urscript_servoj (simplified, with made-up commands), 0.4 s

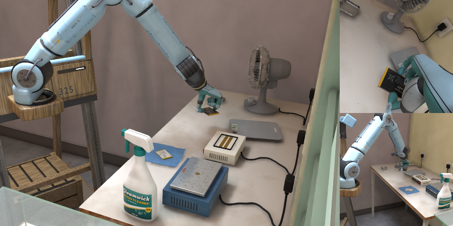R joints -51 39 3 103 -103 -14 83, 593 506 81, 0 1 -100, 22 98 1, 28, tips 16 18 107, 17 76 108, 6 45 63, -10 42 57, -22 42 52. Torso joints 509. Camera 1583 -497 692, -71 58 -40, 62 78 3
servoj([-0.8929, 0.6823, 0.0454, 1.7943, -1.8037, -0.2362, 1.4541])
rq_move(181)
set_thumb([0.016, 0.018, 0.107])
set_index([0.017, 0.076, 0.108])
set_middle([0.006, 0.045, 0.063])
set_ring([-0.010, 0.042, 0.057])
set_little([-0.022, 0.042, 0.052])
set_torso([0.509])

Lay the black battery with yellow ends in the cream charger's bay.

servoj([-0.9175, 0.6991, -0.0980, 1.7615, -1.7780, -0.1420, 1.7113])
rq_move(222)
set_thumb([0.016, 0.023, 0.106])
set_index([0.017, 0.070, 0.106])
set_middle([0.006, 0.045, 0.064])
set_ring([-0.010, 0.043, 0.056])
set_little([-0.021, 0.041, 0.052])
